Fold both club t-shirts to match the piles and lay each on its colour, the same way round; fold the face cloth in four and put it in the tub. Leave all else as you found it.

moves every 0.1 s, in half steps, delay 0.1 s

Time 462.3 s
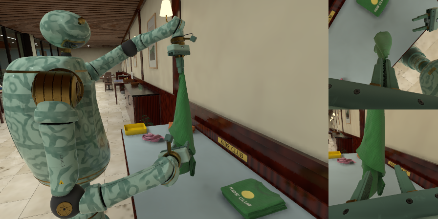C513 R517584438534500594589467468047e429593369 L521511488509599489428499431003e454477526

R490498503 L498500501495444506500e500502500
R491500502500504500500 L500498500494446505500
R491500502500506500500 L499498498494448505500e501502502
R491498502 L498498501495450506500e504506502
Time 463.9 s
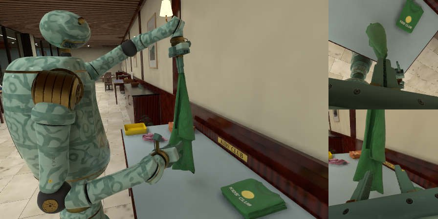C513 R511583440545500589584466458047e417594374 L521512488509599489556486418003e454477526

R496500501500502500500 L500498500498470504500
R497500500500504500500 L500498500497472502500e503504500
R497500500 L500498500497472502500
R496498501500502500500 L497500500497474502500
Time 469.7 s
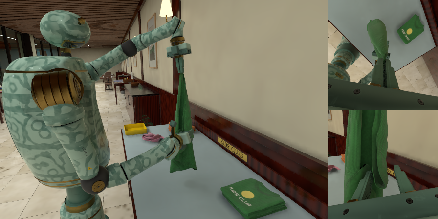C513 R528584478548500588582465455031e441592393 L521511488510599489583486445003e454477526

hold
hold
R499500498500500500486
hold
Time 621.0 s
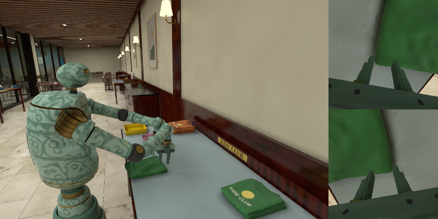C513 R497653521489599496594512533038e463603463 L484652554489599495409488460037e424589587

R500536500 L498536501
R500528500 L497528500
R498516501 L499514498
L499504498
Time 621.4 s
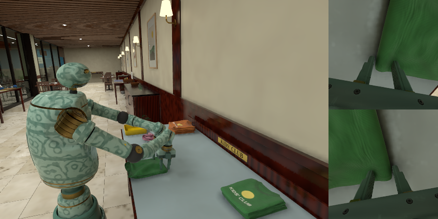C513 R497662521488599496594512533038e461605465 L484661554489599495409488460037e424593584

R499500498
hold
hold
hold
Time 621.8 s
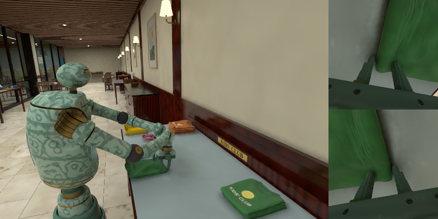C513 R497662521489599496594512533038e461605465 L484661554489599495409488460037e424593584

hold
R499500498 L500502500
R497504500 L500506500
R497506500 L499506498
R497506500 L497506500
R499506498 L497506500
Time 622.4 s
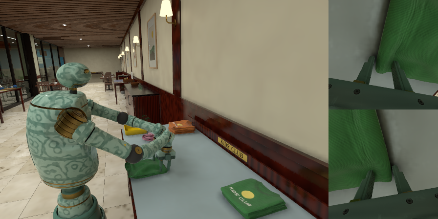C513 R497663521489599496594512533038e461605465 L484662554489599495409488460037e424593584

L497506500
R500504500
hold
R499506498500500500500 L500506500
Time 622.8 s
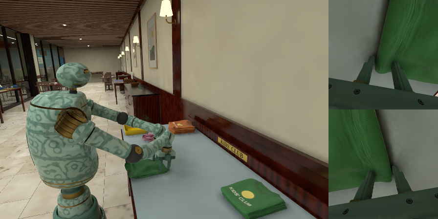C513 R497664521489599496594512533039e461605465 L484663553489599495409488460036e424593584

hold
hold
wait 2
R499504498500500500494 L498504501500500500496
R499506498 L497506500
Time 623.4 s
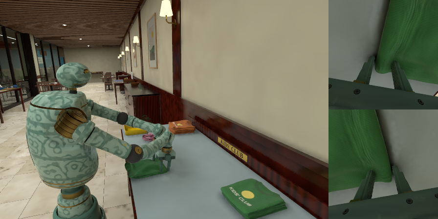C513 R497664521488599496594512533038e461605465 L484663553489599495409488460037e424593583

R498506497500500500494 L497506500500500500492
R498506497499500498491 L497506500
R498506497499500498490 L497506500502500499490
R496506498500500500495 L494506499502500499490
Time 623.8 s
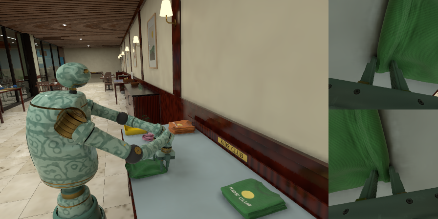C513 R496663521488599496594512533020e460606465 L483663553489599495409487461020e424594583

R495506496500500500497 L496506501500500500497
R495506496 L496506501500500500500
R495506496500500500491 L494506499500500500491
R495506496500500500491 L494506499500500500491
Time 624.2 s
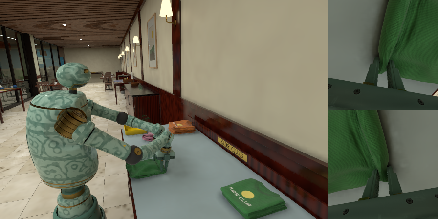C513 R495663521489599496594512533011e460606464 L482662553489599495409488461010e423594584

R495506496500500500495 L494508499500500500497
R495506496 L494506499
R495508496 L494506499501500502495
R493506498 L494506499501500502495
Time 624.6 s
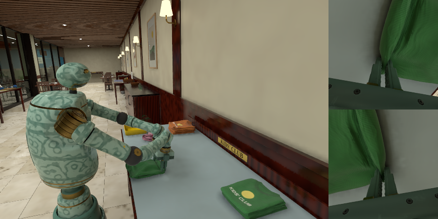C513 R495663521489599497594512533007e460607463 L482662552489599495409488461007e423594585

R492506496 L492506499
hold
hold
hold
